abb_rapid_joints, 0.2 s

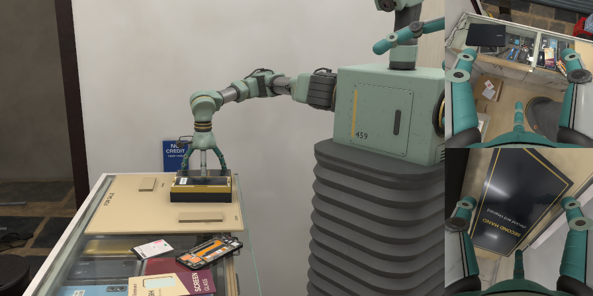R joints 100 110 -110 114 -128 99 -78, 223 -574 34, 0 0 -100, -60 -80 0, 142, tips 0 -82 146, 71 41 146, -71 41 147. L joints 111 65 -56 110 -117 109 -65, 475 296 471, 68 -34 -65, -4 -90 43, 142, tips 0 82 147, 71 -41 147, -71 -41 147. Torso joints 417. Base. Camera 1065 596 552, -59 -75 -29, -78 62 0
T_ROB_R: MoveAbsJ [100.3,110.1,-110.1,114.5,-127.9,98.7,-78.1], vmax, fine, tool0;
T_ROB_R: g_MoveTo 142.1;
T_ROB_R: Set_thumb [0.0,-82.3,146.3];
T_ROB_R: Set_index [70.9,40.9,146.2];
T_ROB_R: Set_middle [-71.0,40.8,146.8];
T_ROB_L: MoveAbsJ [111.2,64.5,-56.4,110.1,-117.0,109.0,-65.1], vmax, fine, tool0;
T_ROB_L: g_MoveTo 142.1;
T_ROB_L: Set_thumb [0.0,82.0,146.6];
T_ROB_L: Set_index [71.1,-41.1,146.5];
T_ROB_L: Set_middle [-71.1,-41.0,146.5];
Set_torso [416.6];
Set_base [0.0,0.0,0.0];

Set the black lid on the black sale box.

T_ROB_R: MoveAbsJ [100.5,110.1,-110.6,114.6,-128.0,98.3,-77.7], vmax, fine, tool0;
T_ROB_R: Set_thumb [0.0,-82.2,146.3];
T_ROB_R: Set_index [71.0,40.9,146.2];
T_ROB_R: Set_middle [-70.5,41.2,147.0];
Set_base [0.1,0.0,0.0];
